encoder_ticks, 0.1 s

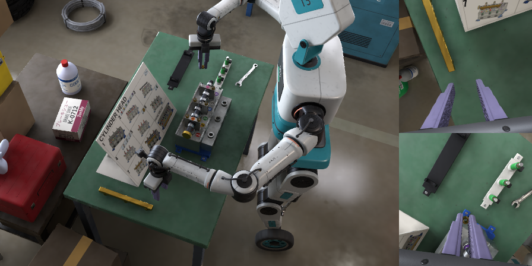R joints 85 52 -82 108 -92 95 -43, 440 -233 972, 0 1 -100, -99 -16 0, 12. L joints 82 50 -84 71 86 -88 -5, 550 375 921, -1 0 -100, -43 -90 1, 45. Torso joints 397. Base. Camera 401 1168 2517, 1 -56 -83, -100 -8 4
3012,2636,1121,3280,1006,3127,1557,12,2980,2613,1089,2852,3022,1046,1996,45,397,0,0,2048

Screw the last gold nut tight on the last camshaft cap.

3024,2582,1130,3266,1025,3150,1337,0,2980,2613,1089,2851,3022,1047,1996,45,397,0,0,2048
